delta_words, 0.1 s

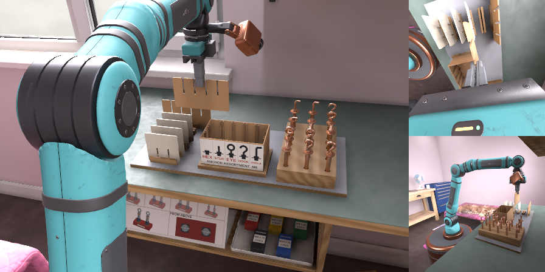R -37 401 933, 0 100 1, 30 0 96, 2. Base. Camera 613, -3 53 85, 100 6 0

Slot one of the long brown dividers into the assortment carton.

R right 55 near 51 tipaway 0 close 2 B500500500
